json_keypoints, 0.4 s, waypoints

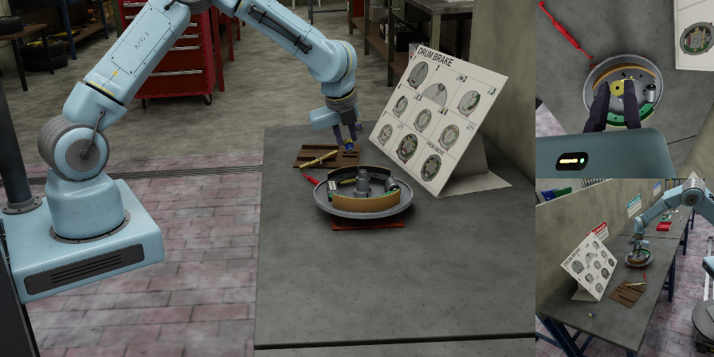R 638 -134 147, 31 10 -95, 89 -37 25, 21. Base. Camera -54 -1118 580, 40 82 -40, 89 -46 -7
{"arm": {"points": [600.5, -146.3, 260.8, 619.4, -126.3, 142.2, 655.6, -141.4, 152.4]}, "base": [0.0, 0.0, 0.000]}

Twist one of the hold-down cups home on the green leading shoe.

{"arm": {"points": [552.4, -304.2, 246.3, 589.5, -242.8, 149.6, 606.9, -252.3, 152.3]}}
